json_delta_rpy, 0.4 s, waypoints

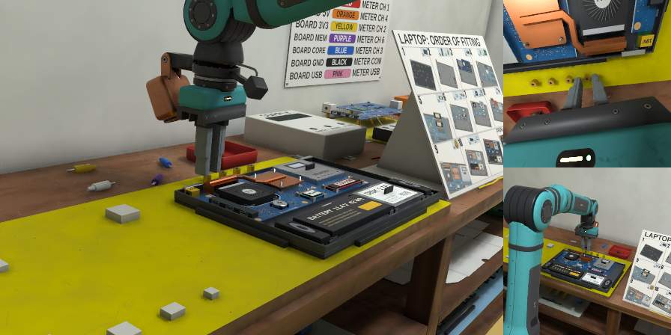R 699 -108 843, 0 0 -100, 16 99 0, 19. Camera 317 675 1086, 36 -90 -27, -91 -39 10

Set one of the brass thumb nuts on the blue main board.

{"arm": {"position": {"x": 0.4, "y": -0.2, "z": -11.3}, "rotation": {"roll": -0.5, "pitch": -0.1, "yaw": -0.5}}}
